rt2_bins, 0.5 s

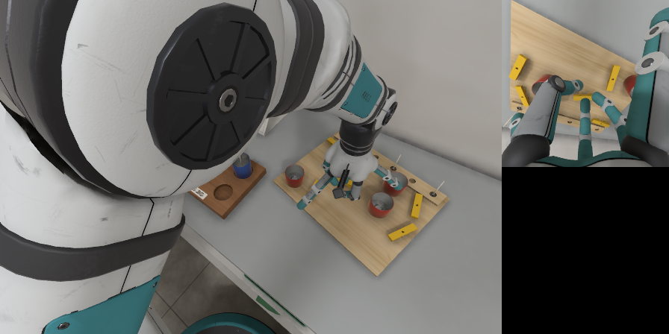R 624 30 108, -1 1 -100, 59 80 0, 23, tips 0 -19 147, 113 -37 129, 11 16 146, -11 15 147, -113 -36 129. Base. Camera 269 -102 672, 36 49 -80, 69 -71 -12

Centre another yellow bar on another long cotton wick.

0 148 41 110 128 127 168 218 128 128 128 128 128 128 128 128 128 128 128 128 128 128 128 128 128 128
